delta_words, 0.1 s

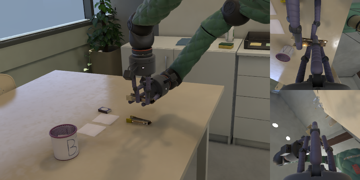R -12 395 949, -59 0 -81, 3 100 -3, 50. L 9 384 915, 0 100 0, 100 0 -1, 27. Camera 548, -2 36 93, 100 5 0

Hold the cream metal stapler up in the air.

R right 0 tipaway 0 close 40 L right 0 close 1
